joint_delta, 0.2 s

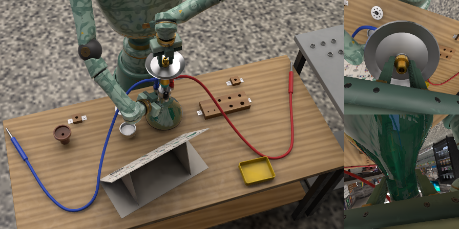R joints 43 10 -61 39 141 -95 93, 389 -7 141, -42 81 -41, -89 -46 1, 57. L joints 110 7 -113 99 127 -80 110, 391 -9 380, 0 0 -100, -2 100 0, 30. Torso joints 450. Base. Camera 1442 -379 1719, -51 20 -84, 32 95 3

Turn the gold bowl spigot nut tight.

R499501500504500502501494 L499501500501500499497494 B500500500
